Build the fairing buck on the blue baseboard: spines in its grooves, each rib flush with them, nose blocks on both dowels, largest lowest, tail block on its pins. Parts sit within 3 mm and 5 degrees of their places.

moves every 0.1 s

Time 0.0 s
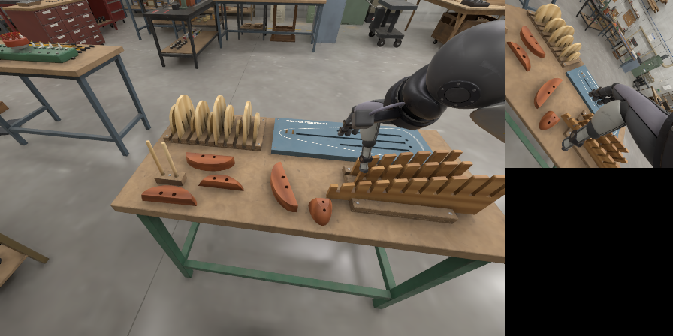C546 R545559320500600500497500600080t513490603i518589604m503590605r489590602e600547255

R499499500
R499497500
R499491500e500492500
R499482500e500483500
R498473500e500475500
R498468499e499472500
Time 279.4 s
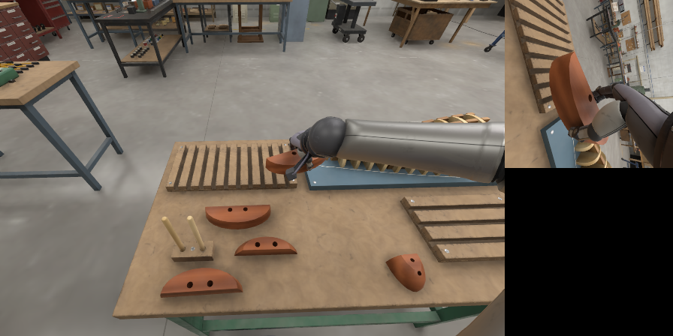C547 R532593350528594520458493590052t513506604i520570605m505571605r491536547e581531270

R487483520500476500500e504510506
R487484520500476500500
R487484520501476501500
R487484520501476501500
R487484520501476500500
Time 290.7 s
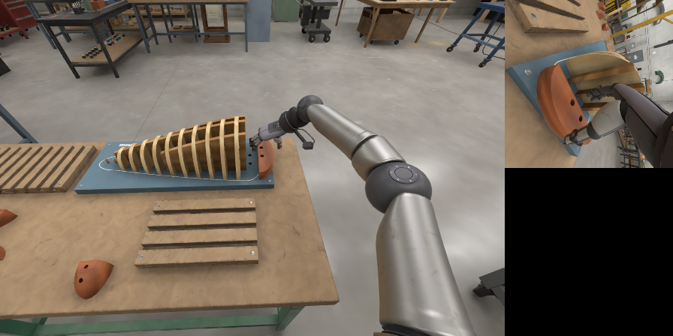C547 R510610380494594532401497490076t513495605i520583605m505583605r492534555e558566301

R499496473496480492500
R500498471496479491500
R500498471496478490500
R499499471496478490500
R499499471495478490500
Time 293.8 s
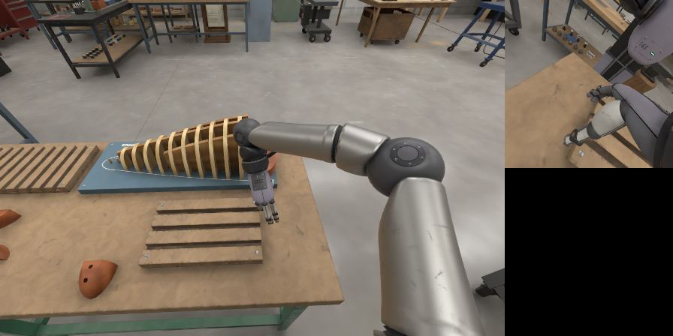C547 R511613326525596515505514401076t513495605i520583605m505583605r492534555e553552300

B500525500
B500530500
B500535500
B500540500
B500545500
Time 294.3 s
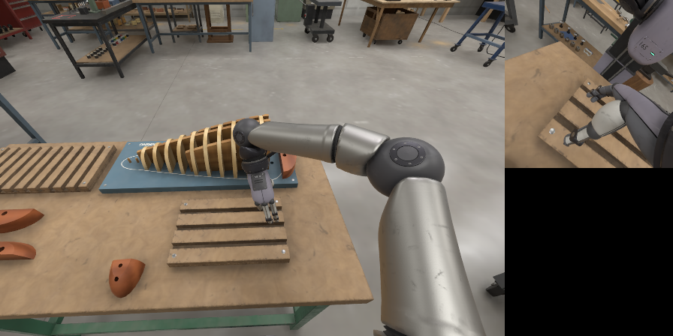C547 R511613326525596515505514401076t513495605i520583605m505583605r492534555e554552300

B500550500
B500554500
B500558500
B500561500
B500564500
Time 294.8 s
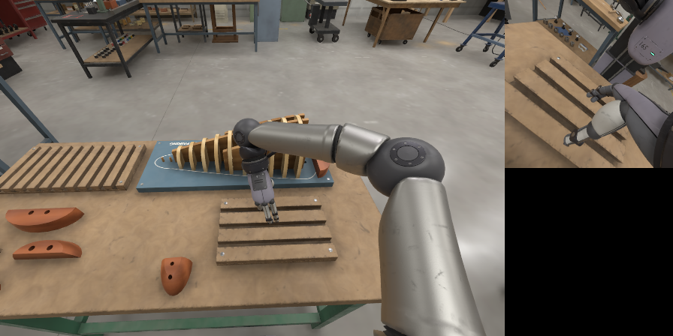C547 R511613326525596515505514401076t513495605i520583605m505583605r492534555e556552300

B500567500
B500569500
B500572500
B500573501
B500575500
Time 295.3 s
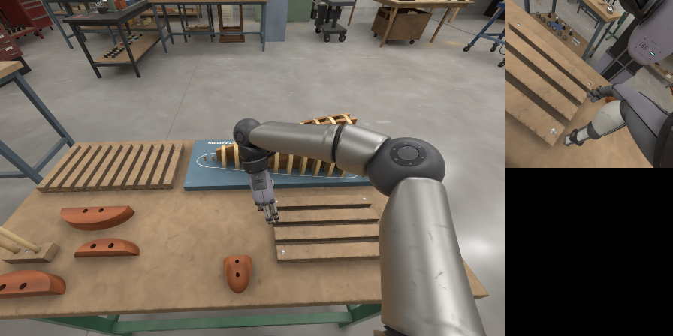C547 R511613326525596515505514401076t513495605i520583605m505583605r492534555e557552300

B500575500
B499576500
B499575501
B500575500
B500574500
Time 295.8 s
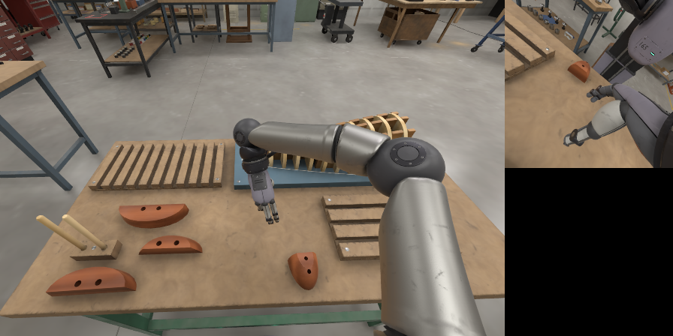C546 R511613326525596515505514401076t513495605i520583605m505583605r492534555e557552300

B500573500
B500571500
B500569500
B500567500
B500564500
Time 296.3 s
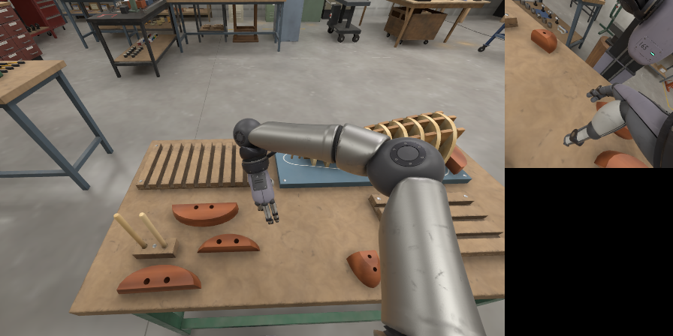C547 R511613326525596515505514401076t513495605i520583605m505583605r492534555e556552300

B500560500
B500556500
B500552500
B500548500
B500544500
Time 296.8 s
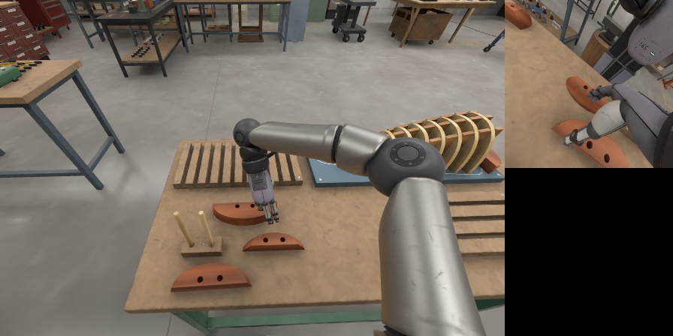C547 R511613326525596515505514401076t513495605i520583605m505583605r492534555e555552300

B500539500
B500534500
B500528500
B500523500
B500518500
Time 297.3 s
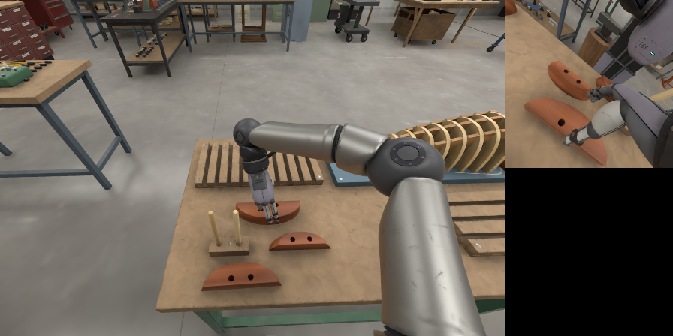C547 R511613326525596515505514401076t513495605i520583605m505583605r492534555e554552300

B500512500
B500506500
hold
hold
hold
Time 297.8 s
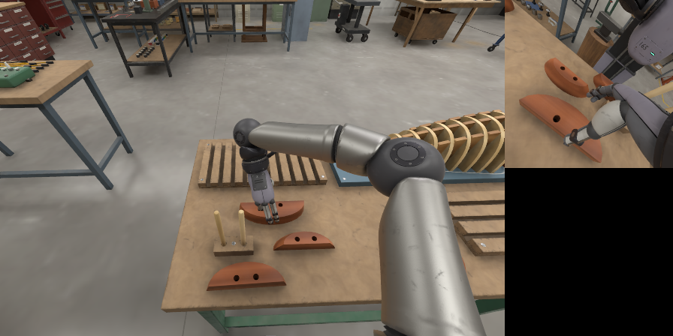C547 R511613326525596515505514401076t513495605i520583605m505583605r492534555e552552300

hold
hold
R502509503
R505519506500501499500
R505528506
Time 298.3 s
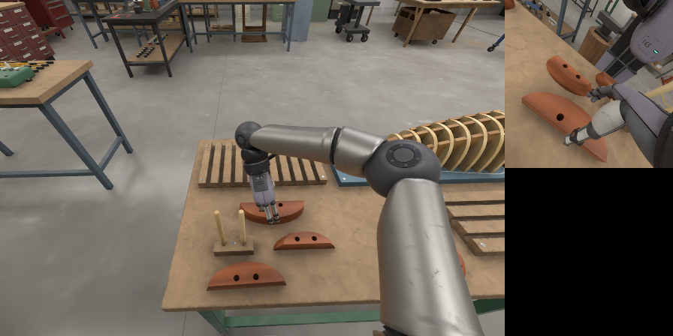C546 R512617327525596515505514401076t513495605i520583605m505583605r492534555e552553300

R502531504
R500527501
R499522499
R500513499
hold
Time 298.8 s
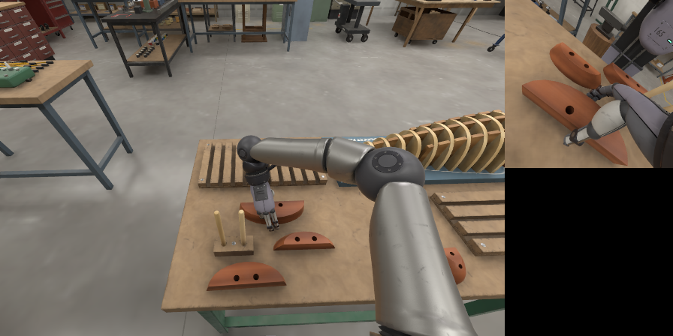C546 R513627328526596514505514401076t513495605i520583605m505583605r492534555e551558302

hold
Rt500504500i500496500m500496500
Rt500505500i500495500m500495500
Ri500495500
Rt500504500i500496500m500495500
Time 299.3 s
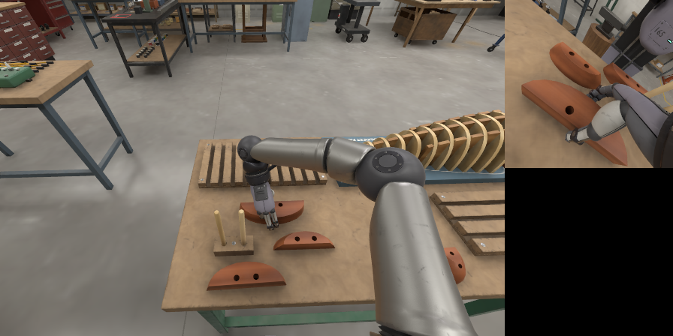C546 R513627328525596514505514401066t513500605i520578605m505579605r492534555e551558302

Rt500504500i500495500m500495500
Rt500505500m500495500
Rt500504500i500495500m500495500
Rt500504500i500495500m500495500
Rt500504500i500495500m500495500
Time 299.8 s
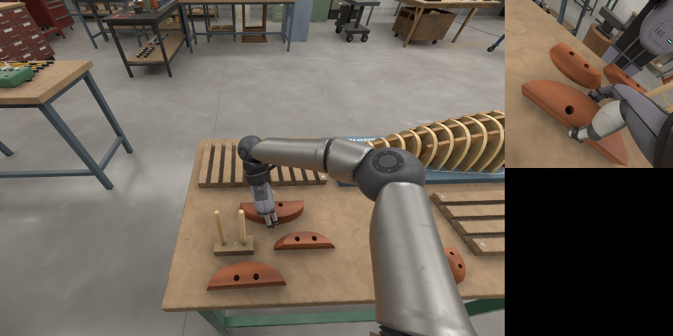C546 R513627328525596514505513401053t513505605i520571605m505571605r492534555e551558302

Rt500499500i500495500m500495500
Rt500503500i500499500m500498500
Rt500510500i499496500m500496499r500500499
Rt501518499i499493500m500493499r500500498
Rt501519498i499492499m500492498
Rt501519498i499492499m500491498r500500498
Rt501519498r500500498
Rr500500498
Rt500519498r500500498
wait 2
R500490500r500500498
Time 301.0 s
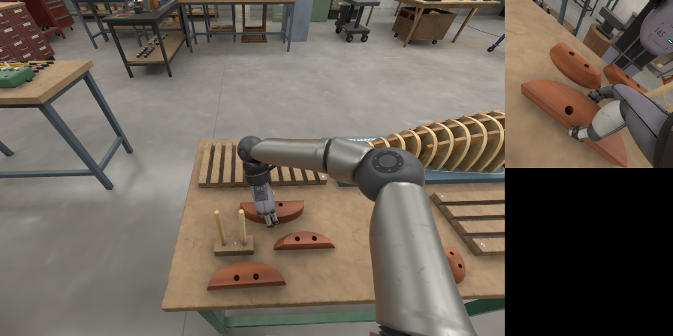C546 R513627328525596514505514401051t513506604i520569605m506569605r492535552e551558302

R499480500501501500500
R496472500501505501500
R491473499500510503500i500492499r500500498
R487478500500516505500e504496498
R484485500500520506500e505501499
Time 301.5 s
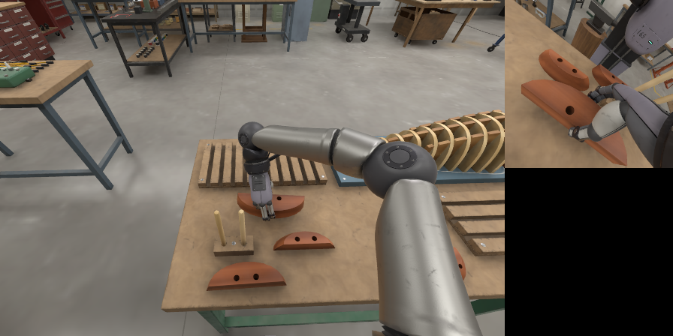C547 R510617328523597512492514401050t512506604i520569605m506570605r492535549e552554300

R483489501500522507500r500501498
R482491500500523507500
R482490500500523508500
R482490500500523508500
R482490500499523508500
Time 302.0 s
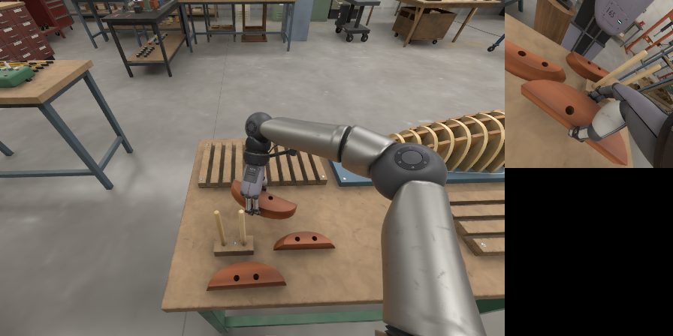C547 R502614328515599505458511410050t512506604i520569605m506570605r492536548e555554300

R482491500499523507500
R482491501500523507500
R482491501500522507500
R483490501500522508500
R485490502500523508500
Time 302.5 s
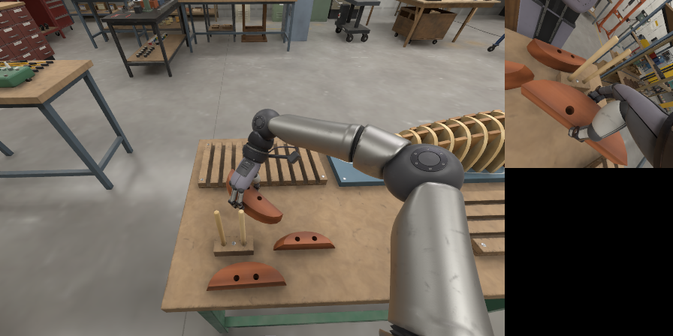C547 R494610329505600500429504429050t512506604i520569605m506570605r492536548e559554298

R490491505500523506500
R495491509500524504500e514499495
R500491513500523502500t502519499m499491499r500500499
R504490517500524501500
R506490519500524500500
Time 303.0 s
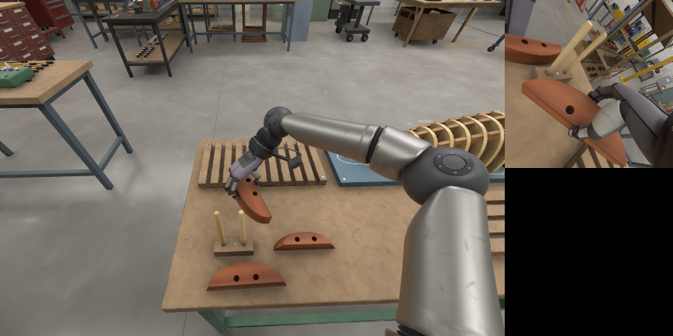C547 R493607334500600499409500458050t513507605i520569605m505570605r492536547e565553296

R506490520500524500500
R506491519500524500500
R506491519501524500500
R507491519501524499500
R507490519501524499500
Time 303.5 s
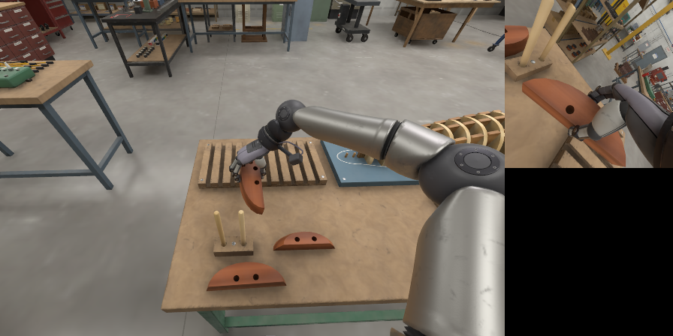C547 R496603343500600500400500493050t513507605i520569605m505570605r492536547e568549293

R507490519500524500500
R507490520500524500500
R507490520500524500500
R506490519500524500500
R506490519501524500500t500518498
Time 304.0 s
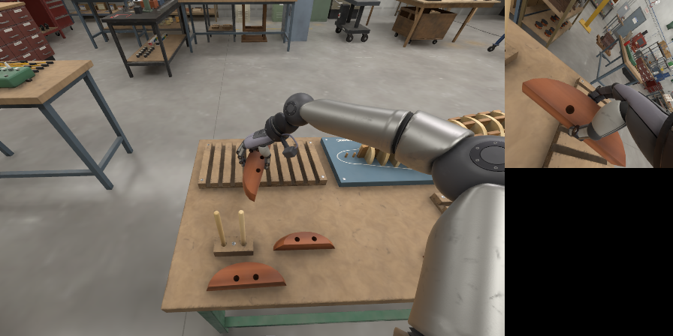C547 R500600351500600499404500529050t513507605i520569605m505570605r492536547e568544291

R506490519501523500500e496489496
R507490519501523500500
R507490519500524500500
R508490519500524500500
R509490517500524500500
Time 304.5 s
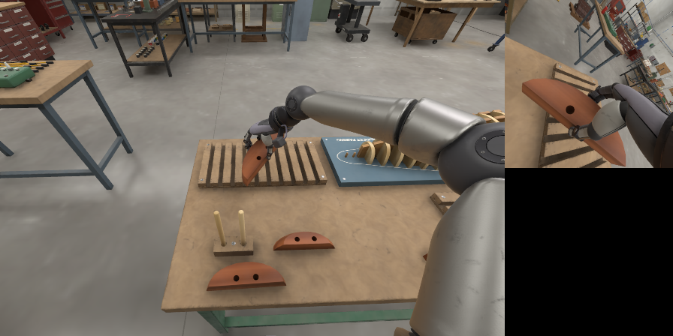C547 R503596360500600499421500561050t513507605i520569605m505570605r492536547e565538289

R513490514500524500500
R518490510500524499500
R522490507500524499500
R524490504501524499500
R525490504501524500500
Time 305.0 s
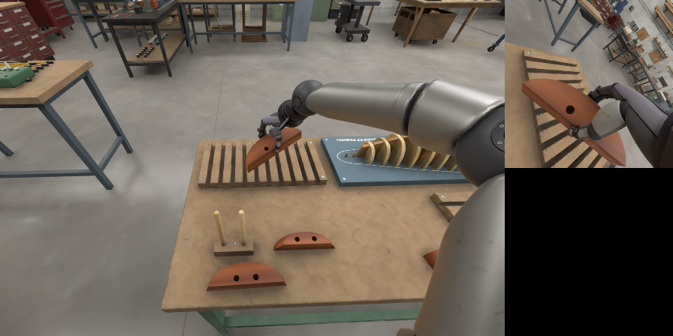C547 R512592365500600499447500585050t513507605i520569605m505570605r492536547e561530284

R526490503500524500500
R526490504500524500500
R526490504500524500500
R526490504500524499500
R526490504500524499500e485487491
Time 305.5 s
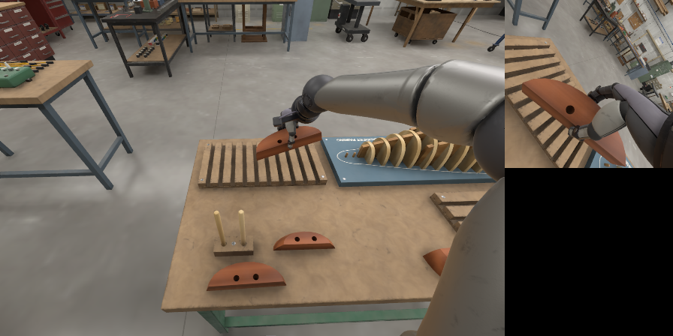C547 R524589367499600499480501598050t513507605i520569605m505570605r492536547e556522279

R525490504500524499500
R525490504500524500500
R525490504501524500500
R526490503500524500500
R525490503500524500500
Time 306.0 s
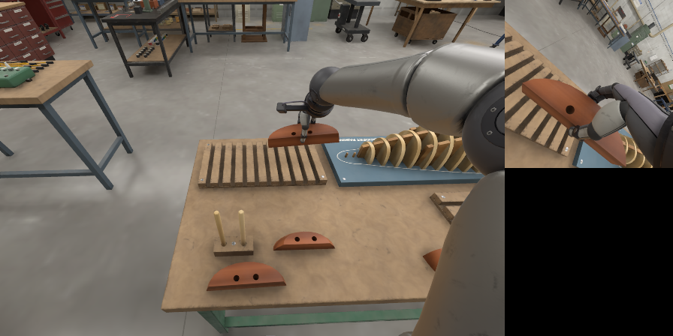C547 R535585369499600499516501599050t513507605i520569605m505570605r492536547e549518276

R525490504500524500500
R525490504500524499500
R526490504500524499500
R525490504500524500500
R522490505501523501500
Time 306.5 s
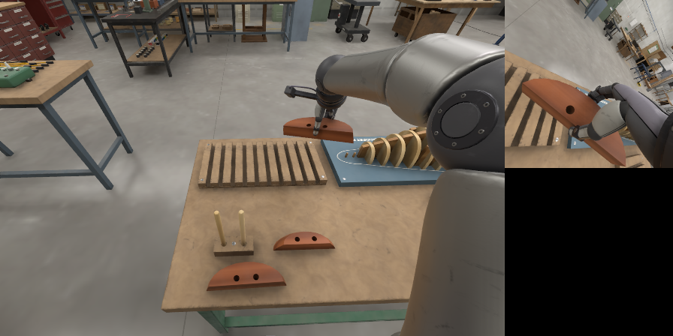C547 R547582371499600500550501587050t513507605i520569605m505570605r492536547e542518277

R517492504501519501500
R512493504502516502500t499518498i499491500m500491498
R509494503502513502500
R507495502502511502500
R505496501502507502500
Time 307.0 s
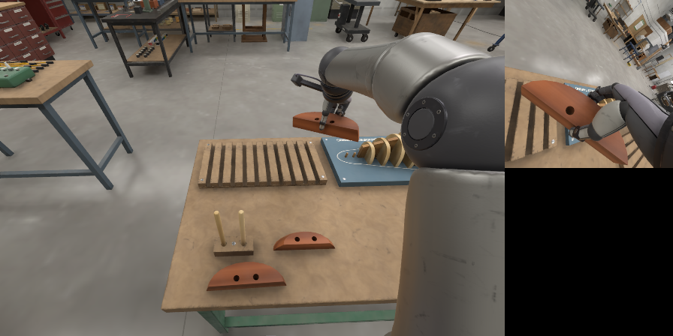C547 R552579373496600503568501573050t512507605i520569606m505570605r492536547e539519280

R502497500501504501500
hold
hold
hold
R504496502501507502500
R509493505503515504500t502518498
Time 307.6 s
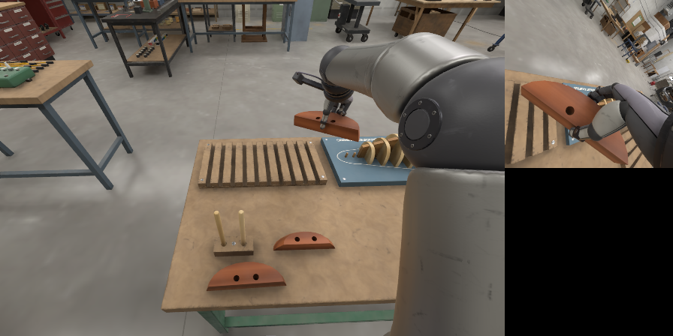C547 R553579373495600504571501571050t511507605i520569606m505570605r492536547e539520280

R513491507504521505500
R514491507504522506500
R513491507504523506500
R513491507504523506500
R513490507505523506500
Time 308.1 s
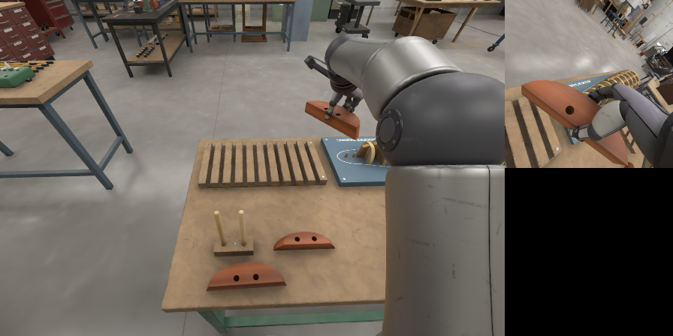C547 R558576377488599512589505544050t512507605i520569606m505570605r492536547e538525285

R514490507505523506500
R514491506505523506500
R514491506504522506500
R511492506504520505500
R509493505503516504500
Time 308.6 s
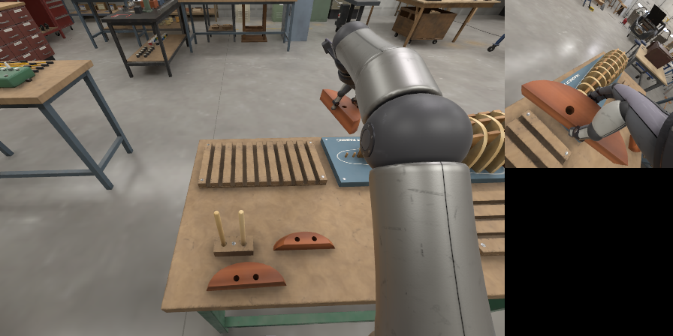C547 R565572381485596523598512513050t512507605i520569606m505570605r492536547e539532291

R505495502502511502500
R502496500501505501500
hold
hold
hold
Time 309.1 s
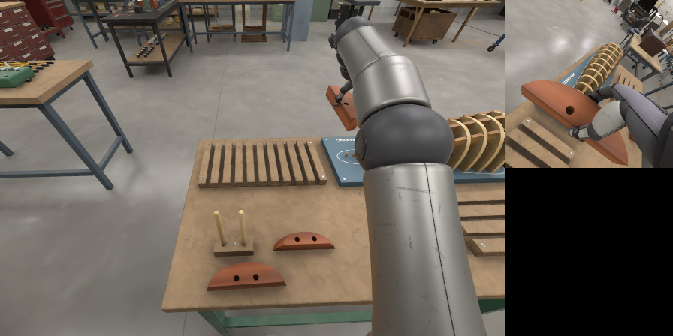C547 R566571382486596526599514504050t512507605i520569606m505570605r492536547e540536294

hold
B500498500
B500494500
B500487500
B500479500
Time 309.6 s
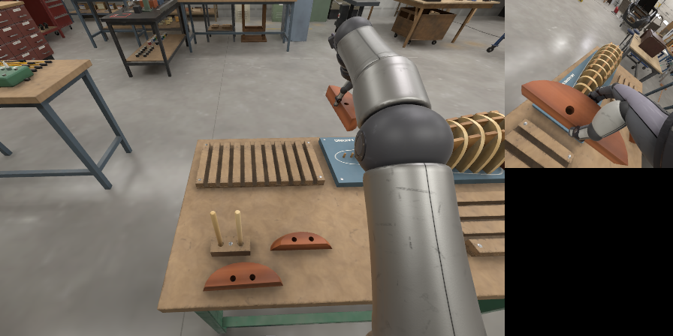C547 R566571382486596526599514504050t512507605i520569606m505570605r492536547e540536294

B500472500
B501465500
B501459500
R501499499 B500453501
B500448501
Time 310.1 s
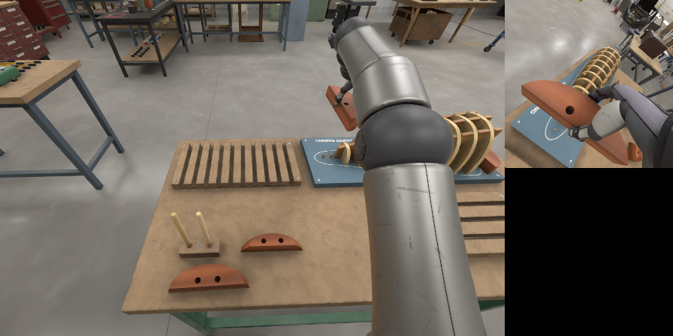C547 R566571382486596526599514504050t512507605i520569606m505570605r492536547e538536293

B501443500
Rt503518498i499491499 B501439500
B500435500
B500432500
B501429500
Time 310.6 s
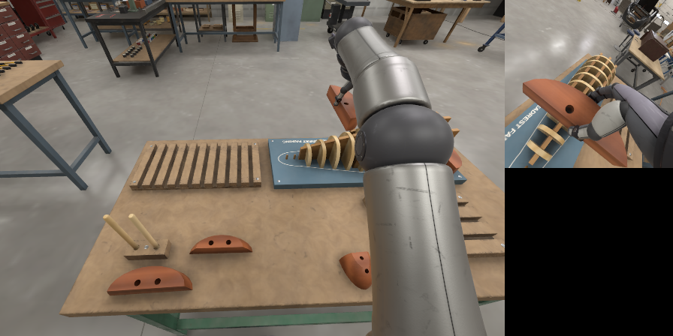C547 R566571382486596526599514504050t514507605i520570606m505570605r492536547e537536294

B501428501
Rt500518498 B501427501
B501426500
B501426500
B501428500
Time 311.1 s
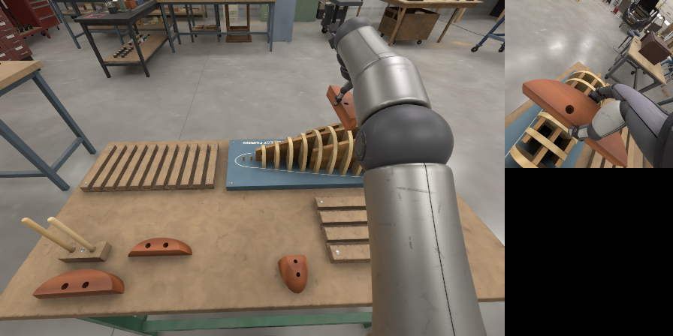C547 R566572382485596526599514504050t514507605i520569606m505570605r492536547e536536294

B500430501
B500432501
B501435500
B501439500
Rt499518498 B501443500
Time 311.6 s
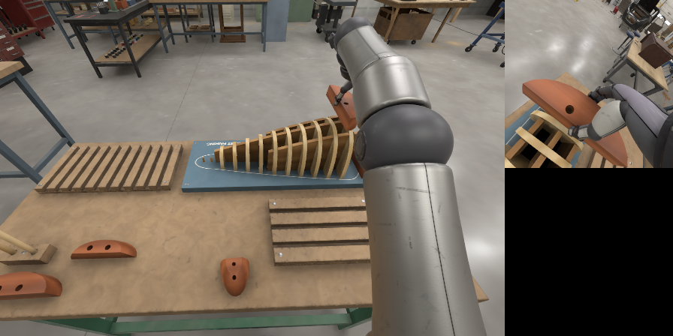C547 R566572382485596526599514504050t513507605i520569606m505570605r492536547e537536294

B500448500
B500454500
B500460501
B501466501
B501473500
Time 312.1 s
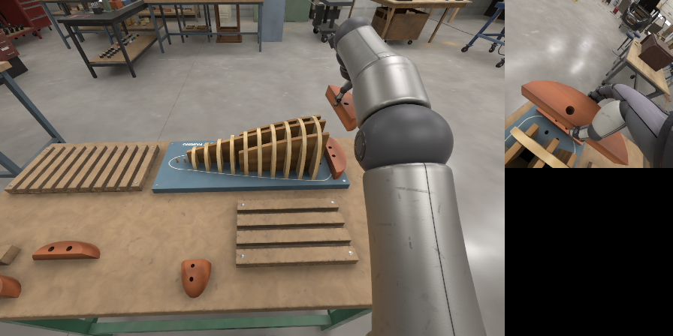C547 R566571382485596526599514504050t512507605i520569606m505570605r492536547e538536294

B500480500
B500487500
hold
hold
hold
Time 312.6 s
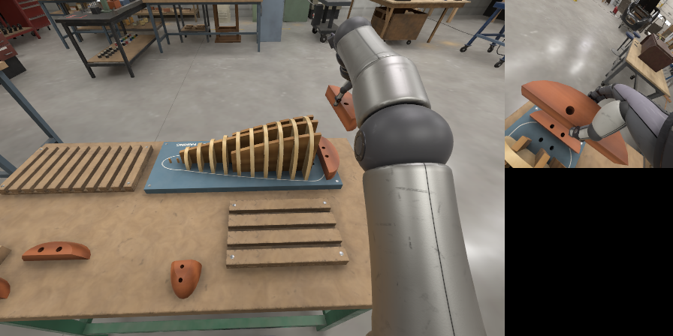C547 R566571382486596526599514504050t512507605i520569606m505570605r492536547e540536294

hold
hold
Rt502518498
hold
hold
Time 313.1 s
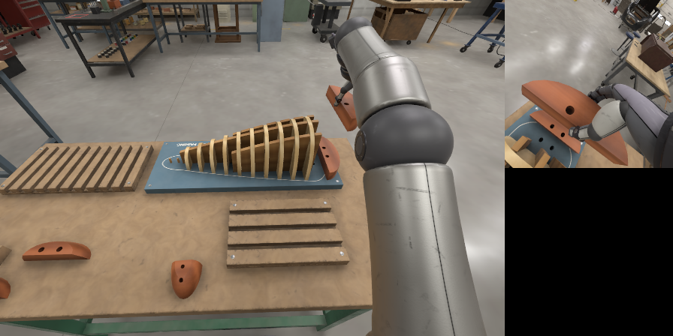C547 R566572382486596526599514504050t512507605i520569606m505570605r492536547e540536294

R498510499
R498523499
R498536499500501499500
R497541499
R497544499
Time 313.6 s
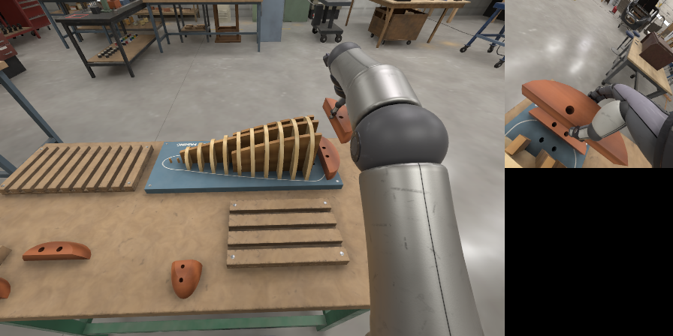C547 R566584382486596526599513503050t512507605i520569606m505570605r492536547e539536294

R497545499501500499500
R497545499
R497544499501501499500
R497541499
R497536499500501499500
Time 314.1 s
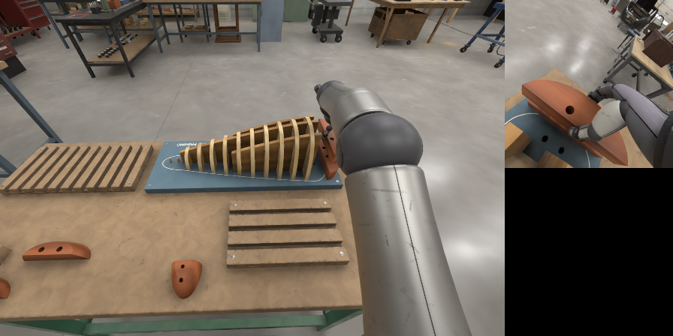C547 R565604382488596527599512503050t512507605i520569606m505570605r492536547e536540296

R498524498
R499511499
hold
hold
hold
R499502499500499500500
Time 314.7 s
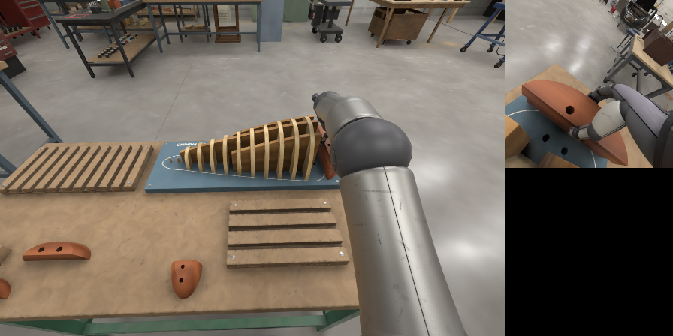C547 R565609382488596526599512502050t512507605i520569606m505570605r492536547e535543297

R500505499
R500507498
R500506499500499499500t501514499i500493499m500493499
Rt500505500i500498500m500498500
R499501499t500499500i500501500m500501500
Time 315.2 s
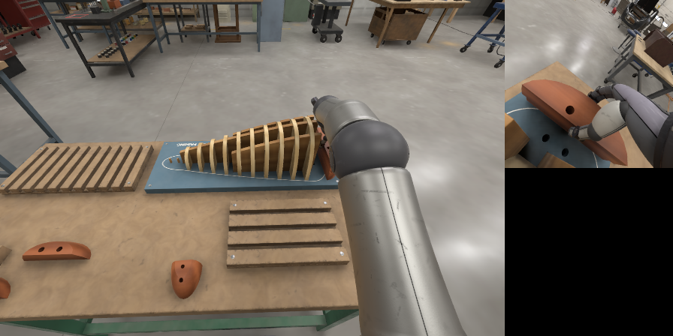C547 R565612383488596526599511504051t512506605i520570605m505570605r492536547e535544298

Rt500498500i500502500m500502500
Rt500497500i500503500m500503500
Rt500496500i500504500m500504500
Rt500494500i500507500m500507500r500499504
Rt500496500r500498505
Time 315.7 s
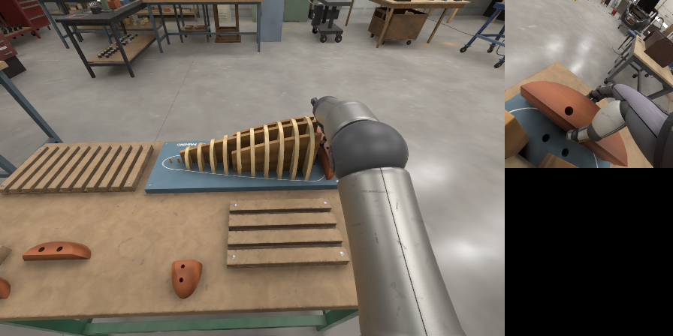C547 R565612383489596526599511504064t512500605i520576606m505577606r492535549e535544298

Rt500498500i500504500r500498506
Rr500499505
Rt500501500
Rr500500502
hold
Rr500500501
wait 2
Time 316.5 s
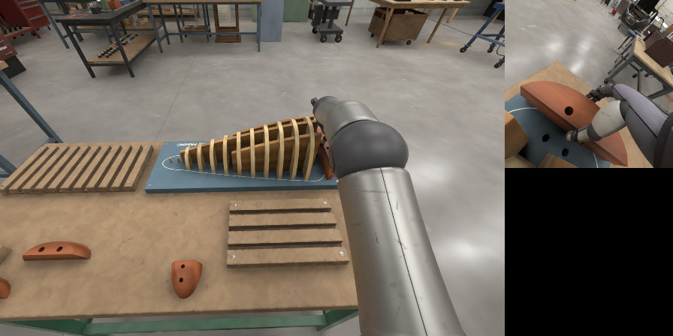C547 R565612383489596526599511504067t512500605i520579606m505579606r492534555e535544298

R499486499
R499473499t500498500i500502500m500502500
R499459498
R499452498
R499443498
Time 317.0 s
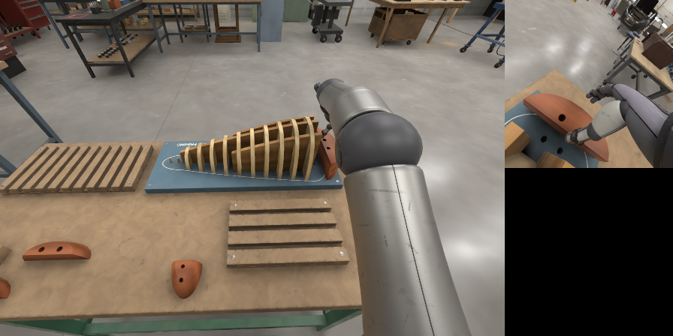C547 R565598383489596526599511504070t512498605i520581606m505581606r492534556e536540296

R498438499
R496441498500498500500
R492451496499494499500
R487467494498488497500
R482481492496482495500e497480486
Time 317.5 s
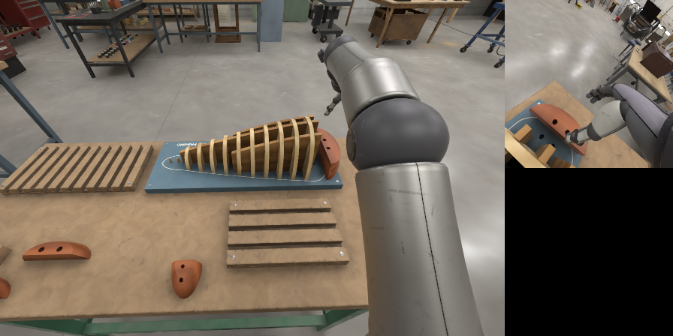C547 R562578381488596524599509512070t512498605i520581606m505581606r492534556e536533292

R479491491495479494500
R477496490495477494500
R477498490496477494500
R476499489496477495500
R476499489495477495500
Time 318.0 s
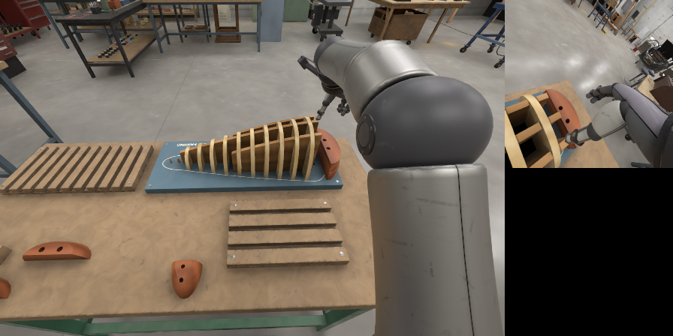C547 R553577377490599513590503544070t512498605i520581606m505581606r492534556e534525285

R476499490495477494500
R477499490495477494500
R476499490496477494500
R476499490495477495500
R476499490495476495500
